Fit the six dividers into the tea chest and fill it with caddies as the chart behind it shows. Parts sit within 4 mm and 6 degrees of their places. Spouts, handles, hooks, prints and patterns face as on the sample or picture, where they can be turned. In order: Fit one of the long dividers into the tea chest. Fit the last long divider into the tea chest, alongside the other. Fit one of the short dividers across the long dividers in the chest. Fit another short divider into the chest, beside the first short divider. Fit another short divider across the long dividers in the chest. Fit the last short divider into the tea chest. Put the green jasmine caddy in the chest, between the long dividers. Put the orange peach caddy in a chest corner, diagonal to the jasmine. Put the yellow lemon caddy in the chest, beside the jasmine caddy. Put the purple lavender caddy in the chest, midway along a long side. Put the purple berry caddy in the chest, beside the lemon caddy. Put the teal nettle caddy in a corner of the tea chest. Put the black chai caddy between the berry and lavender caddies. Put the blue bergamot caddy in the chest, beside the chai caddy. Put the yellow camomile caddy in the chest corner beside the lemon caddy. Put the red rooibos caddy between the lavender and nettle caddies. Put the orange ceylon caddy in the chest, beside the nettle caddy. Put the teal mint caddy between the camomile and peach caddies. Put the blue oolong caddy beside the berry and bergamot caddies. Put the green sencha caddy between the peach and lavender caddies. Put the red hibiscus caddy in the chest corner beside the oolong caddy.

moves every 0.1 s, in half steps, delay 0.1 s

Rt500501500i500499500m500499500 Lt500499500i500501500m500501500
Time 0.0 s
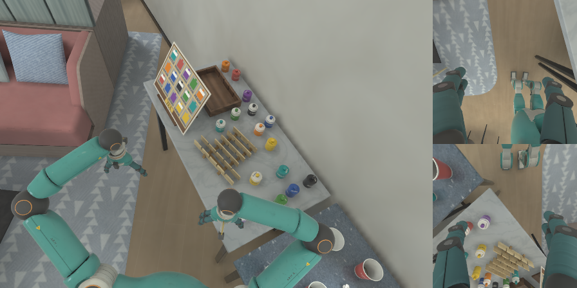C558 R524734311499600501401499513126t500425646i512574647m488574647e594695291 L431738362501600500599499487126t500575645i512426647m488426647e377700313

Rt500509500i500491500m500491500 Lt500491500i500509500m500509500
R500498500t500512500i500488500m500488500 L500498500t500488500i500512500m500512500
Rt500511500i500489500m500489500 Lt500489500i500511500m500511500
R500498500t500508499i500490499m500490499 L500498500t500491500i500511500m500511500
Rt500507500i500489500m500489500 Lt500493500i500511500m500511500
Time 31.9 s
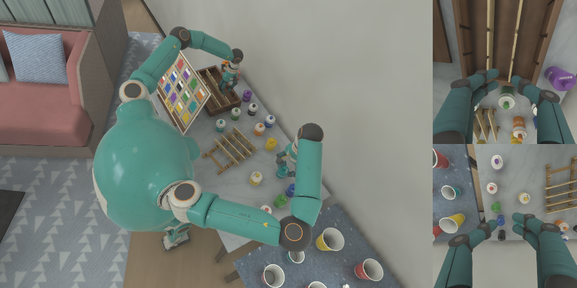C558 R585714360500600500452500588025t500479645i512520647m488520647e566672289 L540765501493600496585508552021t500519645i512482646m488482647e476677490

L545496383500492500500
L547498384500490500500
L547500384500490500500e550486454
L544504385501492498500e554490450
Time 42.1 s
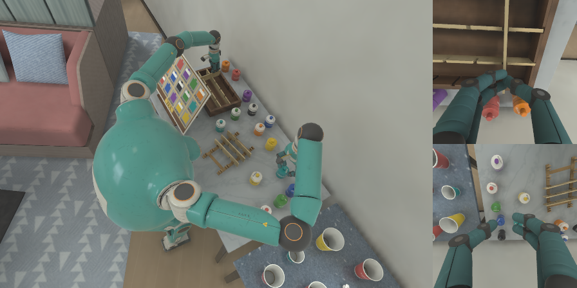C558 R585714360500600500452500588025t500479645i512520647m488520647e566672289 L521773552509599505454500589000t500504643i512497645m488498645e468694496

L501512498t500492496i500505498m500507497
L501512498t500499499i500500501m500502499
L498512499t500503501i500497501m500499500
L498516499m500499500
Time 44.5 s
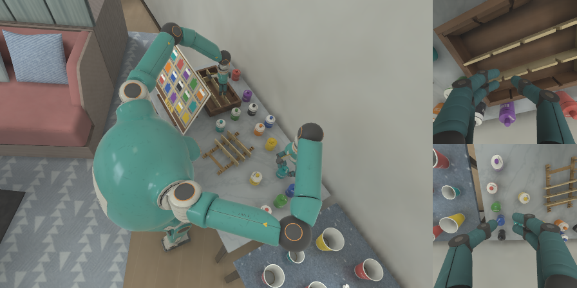C558 R585714360500600500452500588025t500479645i512520647m488520647e566672289 L534773507507600499496502600019t500519645i512483647m488483647e467676494

L536496379498548504500i500499500
L536498379498546504500e551486469
L536498379497546505500
L536500379497546505500
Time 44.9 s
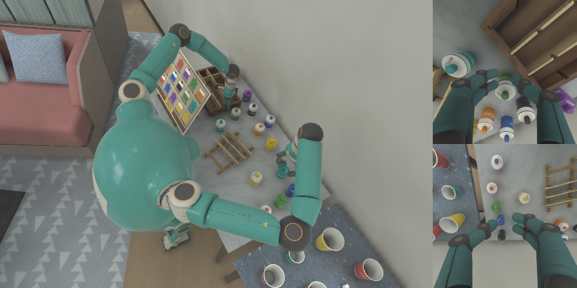C558 R585714360500600500452500588025t500479645i512520647m488520647e566672289 L540773484504600496527503596020t500519645i512482647m488482647e476673488

L536504379498546504500
L535508380500546504500
L535510380500544504500
L535514385501536503500
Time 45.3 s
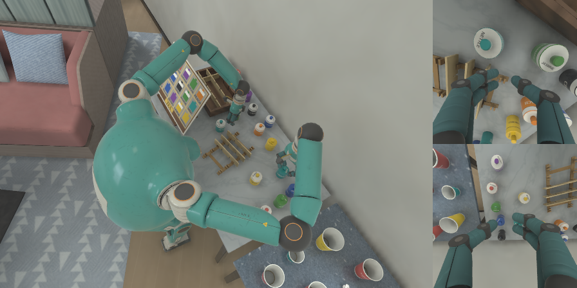C558 R585714360500600500452500588025t500479645i512520647m488520647e566672289 L549773455498600495561505579020t500519645i512482647m488482647e489673479

L531516396499528502500
L525514420499520502500e544512449
L515510447499512502500
L508504473
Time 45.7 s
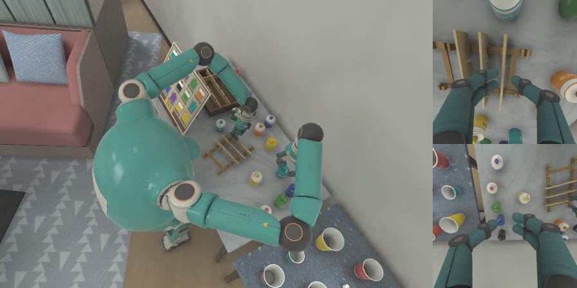C558 R585714360500600500452500588025t500479645i512520647m488520647e566672289 L555776434495600496575507566020t500519645i512482647m488482647e501677467

hold
hold
hold
hold
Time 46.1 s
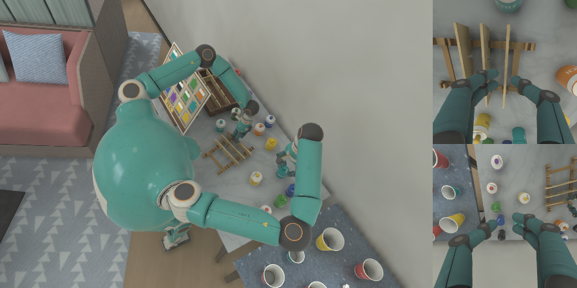C558 R585714360500600500452500588025t500479645i512520647m488520647e566672289 L555777432495600495576507565020t500519645i512482647m488482647e503677464

L500510500
L500520500
L500526500500502500500
L500528500t500496500i500504500m500504500
L500526500i500505500m500505500
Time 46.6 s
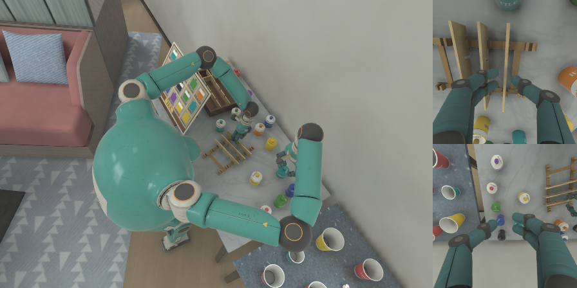C558 R585714360500600500452500588025t500479645i512520647m488520647e566672289 L555780432495600495576507565020t500519645i512482647m488482647e504680464

L500522500t500496500i500505500m500505500
L499514502t500496500i500505500m500505500
L499510502t500496500i500505500m500505500
Lt500496500i500505500m500505500
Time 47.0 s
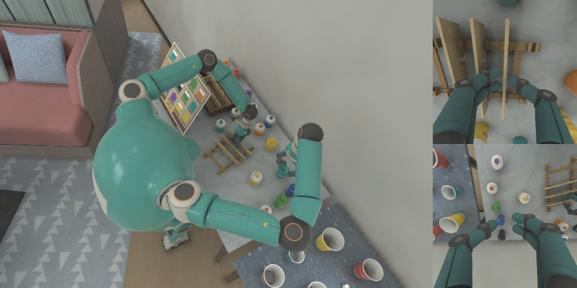C558 R585714360500600500452500588025t500479645i512520647m488520647e566672289 L555785432495600496576507564011t500515645i512487647m488487647e505683464

Lt500496500i500505500m500505500
Lt500496500i500505500m500505500
Lt500500501i500503500m500503500
Lt500492496i500507497m500507497
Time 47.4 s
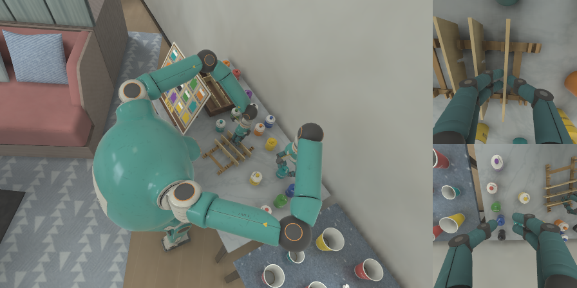C558 R585714360500600500452500588025t500479645i512520647m488520647e566672289 L555785432495600496576507564003t500511646i512491647m488491647e505683464

Lt500482491i500514493m500513493
L500494500t500476486i500519490m500518490
L500474500i500518490
L502450501t500477486i500519490m500518490
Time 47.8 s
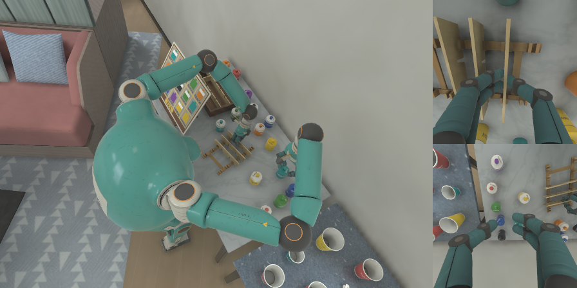C558 R585714360500600500452500588025t500479645i512520647m488520647e566672289 L555785432495600495576507564000t500510645i512493647m488493646e505683464

L501420507t500477487
L498400517500498500500
L491406543500492500500
L483428568500484500500
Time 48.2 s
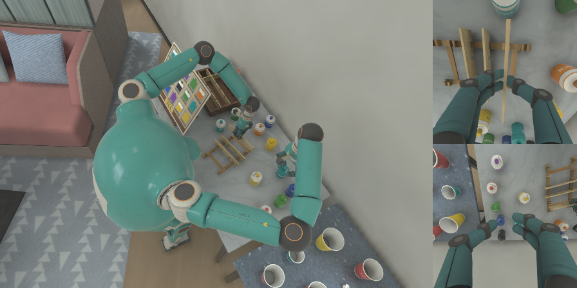C558 R585714360500600500452500588025t500479645i512520647m488520647e566672289 L555769434495600496576506565000t500509644i512493646m488493646e501673466

L475458596498474499500
L466480613498464499500
L459496621498454499500
L455500621498448499500e432492550
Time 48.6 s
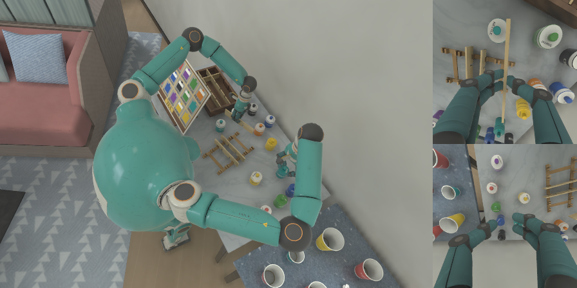C558 R585714360500600500452500588025t500479645i512520647m488520647e566672289 L551759450497600494566506575000t500509644i512493646m488493646e488667477

L451500619499446497500
L450500616499446497500
L448500617501446498500
L448502617501446498500
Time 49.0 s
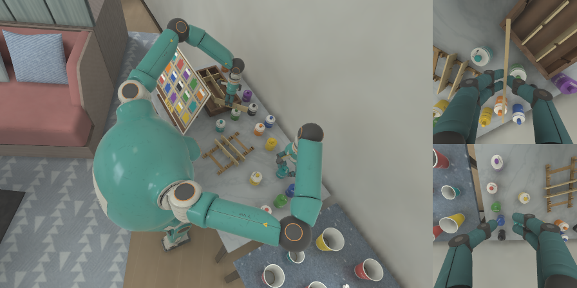C558 R585714360500600500452500588025t500479645i512520647m488520647e566672289 L540758479502600492528507596000t500509644i512493646m488493646e473666488

L446506616502446496500
L445508614502446496500e436522529
L445512614501448498500e448526524
L447518615501450498500e461524517
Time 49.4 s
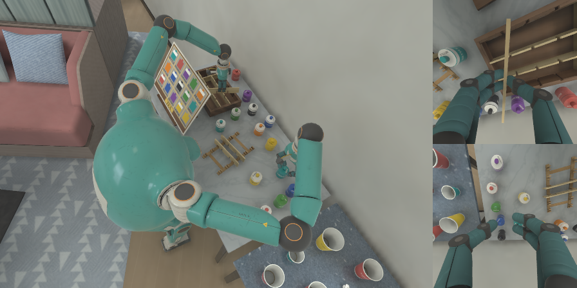C558 R585714360500600500452500588025t500479645i512520647m488520647e566672289 L530759501506600494493506600000t500509644i512493646m488493646e459669494

L453524608502458496500e474524513
L458530598501468498500e487530511
L470532568501480498500e498528508
L483534539502490501500
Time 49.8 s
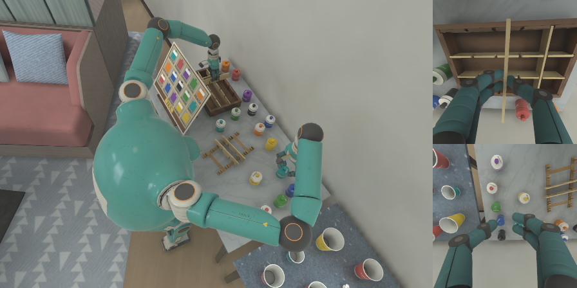C558 R585714360500600500452500588025t500479645i512520647m488520647e566672289 L518764527510599497458507591000t500509644i512493646m488493646e453675498

L496524516502496501500
L499518502
L501508498501500498500
L500506500
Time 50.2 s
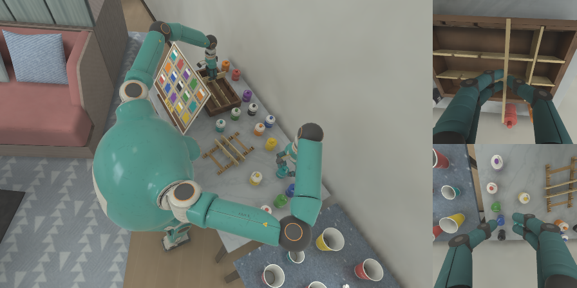C558 R585714360500600500452500588025t500479645i512520647m488520647e566672289 L516770533509600497454507588000t500509644i512493646m488493646e454678498

hold
hold
hold
L501504498497500501500
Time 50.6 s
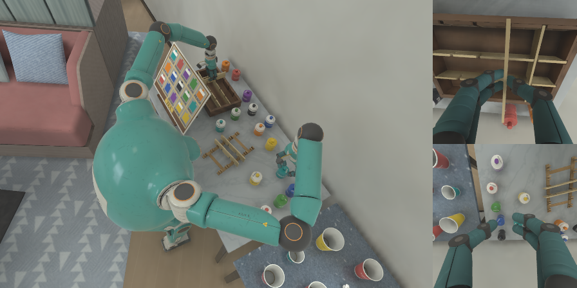C558 R585714360500600500452500588025t500479645i512520647m488520647e566672289 L516771533510599498454507589000t500509644i512493646m488493646e454679498

L499508497495500502500
L499514497
L498516499
L496512498
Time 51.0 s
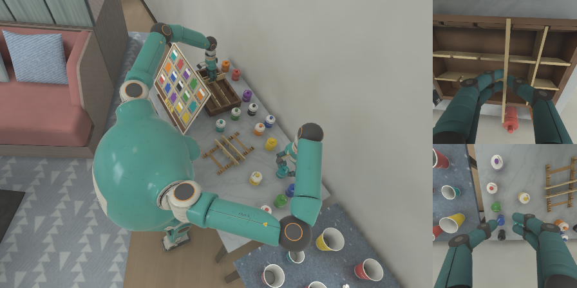C558 R585714360500600500452500588025t500479645i512520647m488520647e566672289 L516773532509599495454508588000t500509644i512493646m488493646e455680498

L495508497
L498508499498500504500
L502512501496500507500
L504520502495500509500
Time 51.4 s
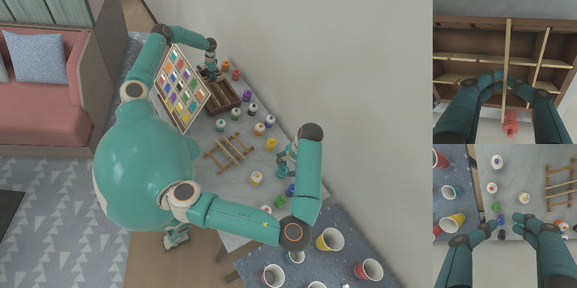C558 R585714360500600500452500588025t500479645i512520647m488520647e566672289 L516774532509600495454508588000t500509644i512493646m488493646e455681498

L504524502498500508500
L504530502497500505500
L502532501498500504500
L502530501
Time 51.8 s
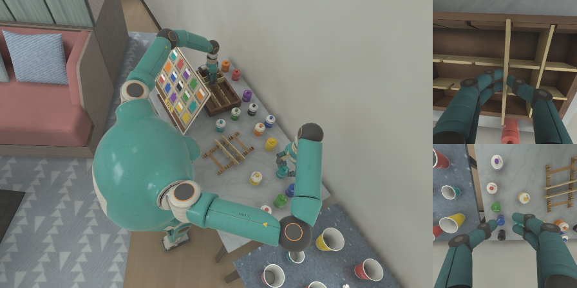C558 R585714360500600500452500588025t500479645i512520647m488520647e566672289 L516779532503600492453508588000t500509644i512493646m488493646e461686498

L501526498t500483491i500515493m500514494
L500516500t500494497i500505498m500505498
L500508500t500501500i500499500m500499500
Lt500502500i500498500m500498500
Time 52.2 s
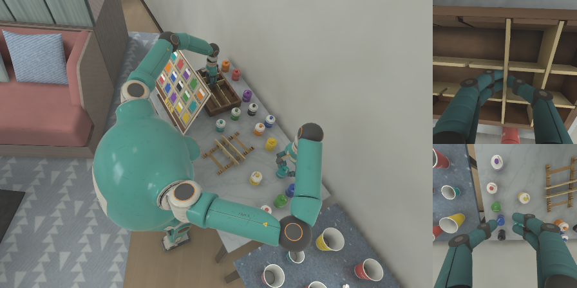C558 R585714360500600500452500588025t500479645i512520647m488520647e566672289 L516784532502600492453508588000t500510645i512493647m488493646e462689498

Lt500503500i500497500m500497500
Lt500504500i500496500m500496500
Lt500509500i500491500m500491500
L500500500t500507500
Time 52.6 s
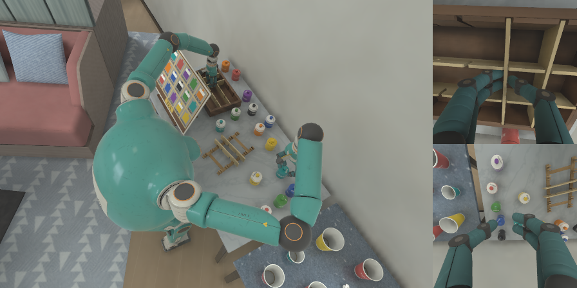C558 R585714360500600500452500588025t500479645i512520647m488520647e566672289 L516784532502600492453508588007t500514645i512489647m488489646e463690497

hold
hold
L500478500t500500501
L502454496
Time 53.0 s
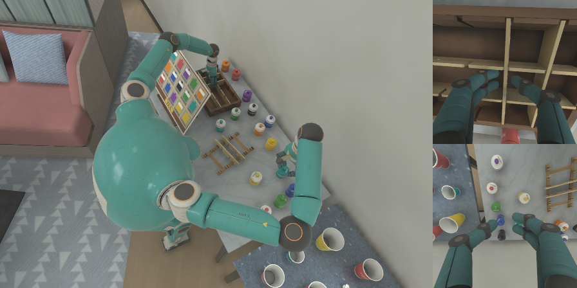C558 R585714360500600500452500588025t500479645i512520647m488520647e566672289 L516784532502600492453508588020t500520645i512482647m488482646e463690497

L505436482500504500500
L511434458500510500500
L524446427500518500500
L534462400500526500500e501450489
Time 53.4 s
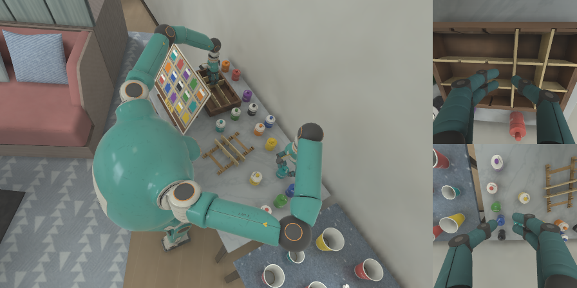C558 R585714360500600500452500588025t500479645i512520647m488520647e566672289 L518771526503600492458508590020t500520646i512482647m488482646e459681497

L540476385500536500500e515458485
L542484381500542500500
L542486381500546500500
L542492381500548500500
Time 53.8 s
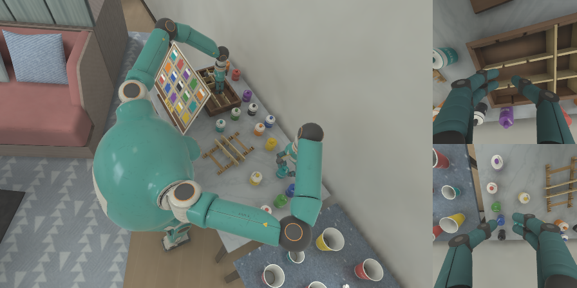C558 R585714360500600500452500588025t500479645i512520647m488520647e566672289 L527766502500600493484507598020t500519646i512482647m488482646e461672495

L543492382498548499500
L542494381498548499500
L540496381500548500500e559488466
L538498380500548500500e565488460
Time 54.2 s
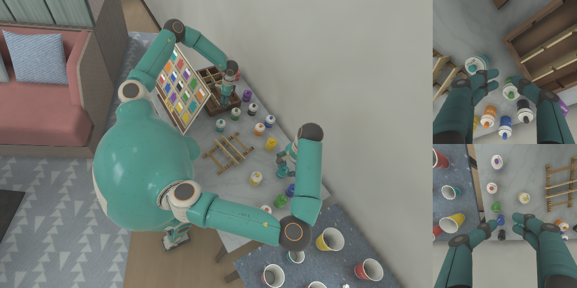C558 R585714360500600500452500588025t500479645i512520647m488520647e566672289 L535765476498600493520507598020t500519646i512482647m488482646e470669490

L537498381500548500500e564494457
L534502379498548499500e566500454
L529506379498546499500
L524516381500544500500
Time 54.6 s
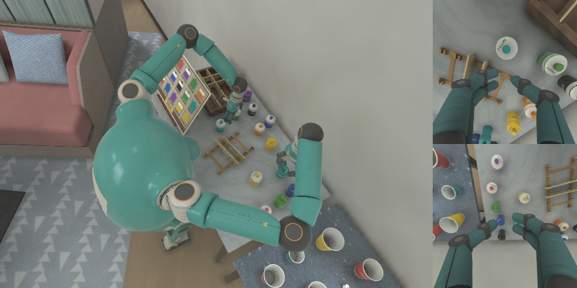C558 R585714360500600500452500588025t500479645i512520647m488520647e566672289 L542764453496600494549507587020t500519646i512482647m488482646e485667481

L521528391500538500500
L516540404498532499500
L508544434498522499500
L503538465499512497500
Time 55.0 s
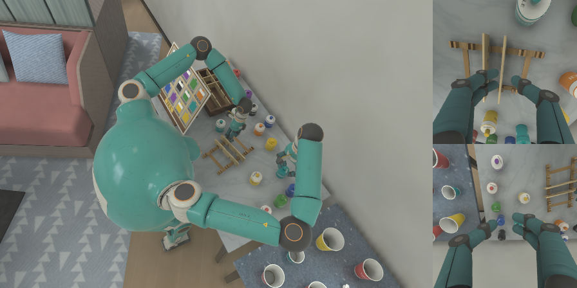C558 R585714360500600500452500588025t500479645i512520647m488520647e566672289 L546770430495600496572507569020t500519646i512482647m488482646e498672469

L499524488
L501510498500502500500
hold
L500500500
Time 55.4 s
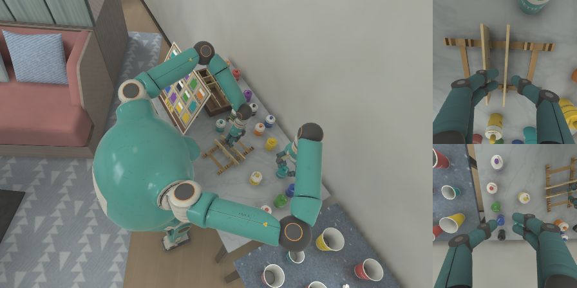C558 R585714360500600500452500588025t500479645i512520647m488520647e566672289 L547776425495600496576506565020t500519646i512482647m488482646e502675466

L499500502
L499510502
L499522502
L500530500
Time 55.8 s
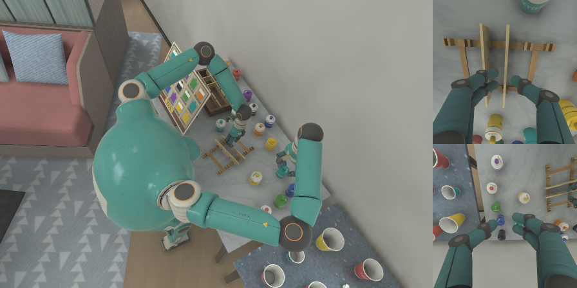C558 R585714360500600500452500588025t500479645i512520647m488520647e566672289 L547776425495600496576506565020t500519646i512482647m488482646e502675466

L500530500t500495500i500504500m500503500
L500526500t500494500i500505500m500504500
L500522500i500505500
L500516500t500494500i500505500m500504501
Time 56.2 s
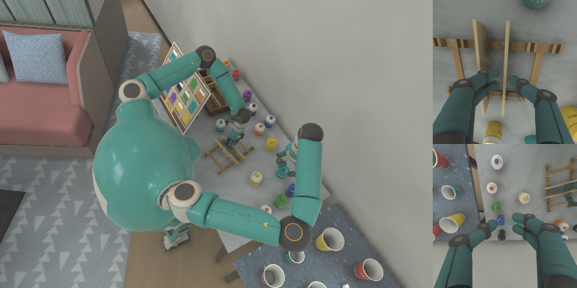C558 R585714360500600500452500588025t500479645i512520647m488520647e566672289 L547783425495600496576507565015t500516646i512484647m488484646e503680466

L500510500t500494500i500505500m500504500
Lt500494500i500505500m500505500
L500502500t500494500i500505500m500506500
Lt500499500i500501500m500505500
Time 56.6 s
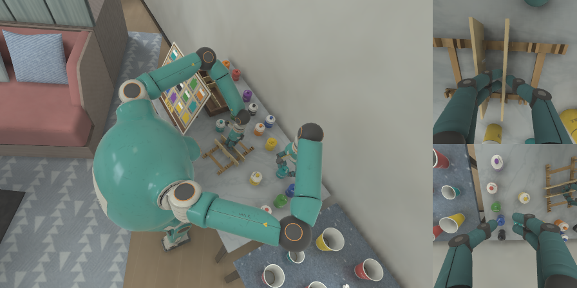C558 R585714360500600500452500588025t500479645i512520647m488520647e566672289 L547785425495600496576506565004t500510646i512489647m488488647e504681465

Lt500498499i500502499m500501500
Lt500489494i500509496m500507496
Lt500479489i500516493m500514493
L500496500t500474485i500521490m500519490
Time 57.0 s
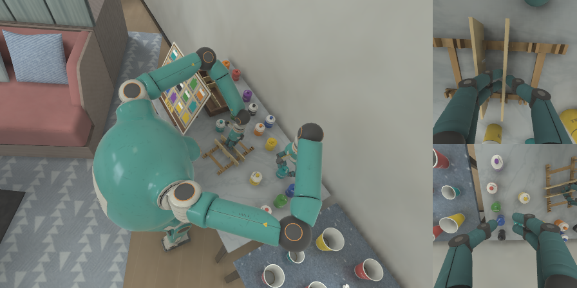C558 R585714360500600500452500588025t500479645i512520647m488520647e566672289 L547785425495600496576506565001t500509646i512490647m488490647e504681465

L500476500i500520490
L500454500t500476486
L501428503t500477486
L502410508
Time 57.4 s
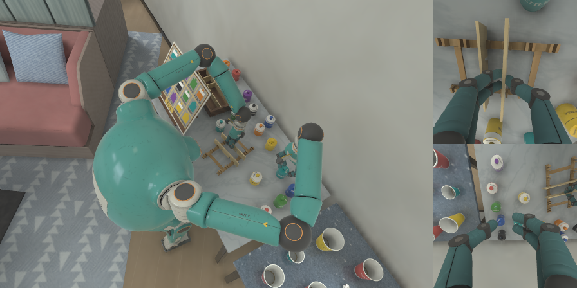C558 R585714360500600500452500588025t500479645i512520647m488520647e566672289 L547779425495600496576506565000t500507645i512491647m488491646e503678466

L505418525500494500500
L507444545500488500500e471468520
L508468577498480499500e464484533
L505484603498468499500
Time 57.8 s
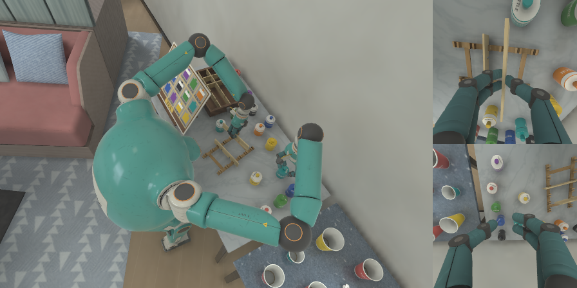C558 R585714360500600500452500588025t500479645i512520647m488520647e566672289 L548763432496600495572506569000t500507645i512491647m488491646e497669470

L495496618498456499500
L484500621498448499500
L475498621499444497500
L466500618499444497500
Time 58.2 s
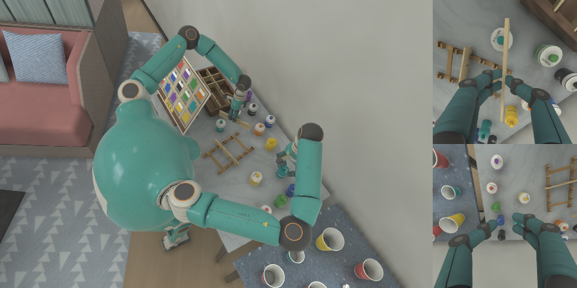C558 R585714360500600500452500588025t500479645i512520647m488520647e566672289 L547762457499600493545507589000t500507645i512491647m488491646e486668480

L459502614499444497500
L455502612500444496500
L453502611502444496500e436494529
L449504611501444498500e441498525
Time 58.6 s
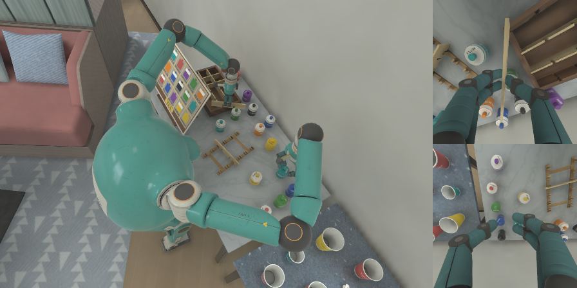C558 R585714360500600500452500588025t500479645i512520647m488520647e566672289 L539762479504600493510507599000t500507645i512491647m488491646e471669490

L450506609501446498500e445504522
L453510611502448496500e451510519
L459516605502456496500e464518517
L466520593501466498500e470532518
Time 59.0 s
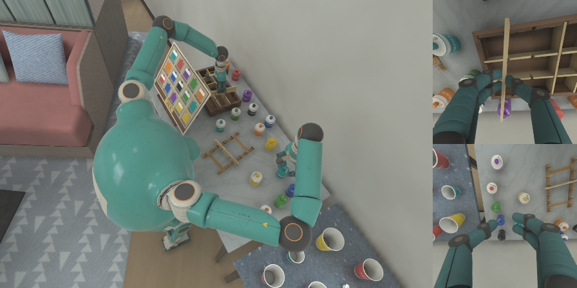C558 R585714360500600500452500588025t500479645i512520647m488520647e566672289 L527764506509600496466507594000t500507645i512491647m488491646e459669494

L477522567502480501500e483532514
L488520543502490501500
L497518519
L500512504501498498500
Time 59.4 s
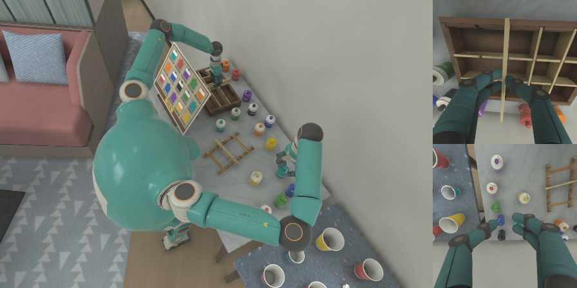C558 R585714360500600500452500588025t500479645i512520647m488520647e566672289 L523768519509600497454507589000t500507645i512491647m488491646e455675497

L501508498
L498506499
hold
hold
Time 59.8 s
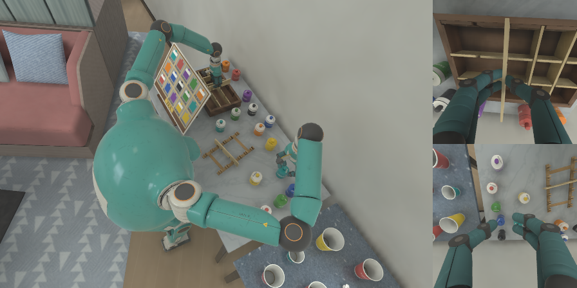C558 R585714360500600500452500588025t500479645i512520647m488520647e566672289 L523770519510599498453507588000t500507645i512491647m488491646e455676498

hold
L502504501497500501500
L502510501495500502500
L500516500496500500500
